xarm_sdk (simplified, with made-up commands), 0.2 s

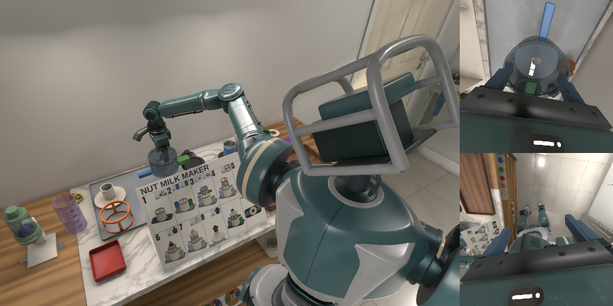R 332 -115 1419, 0 0 -100, 0 -100 0, 110. L 68 726 1027, 1 -1 -100, 31 95 0, 89. Base. Camera -413 -68 1734, 59 52 -62, 66 -75 0
right.set_servo_cartesian([332.3, -115.1, 1419.1, -180.0, 0.0, 0.0])
right.set_gripper_position(850)
left.set_servo_cartesian([68.5, 726.0, 1026.7, -179.8, 0.7, 161.7])
left.set_gripper_position(689)
base.move(0.0, 0.0, 0.0)

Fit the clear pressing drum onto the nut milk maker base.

right.set_servo_cartesian([332.6, -115.5, 1419.0, -180.0, 0.0, 0.0])
left.set_servo_cartesian([68.7, 725.7, 1027.5, -179.9, 0.7, 161.7])
left.set_gripper_position(717)
base.move(1.4, -0.7, 0.0)
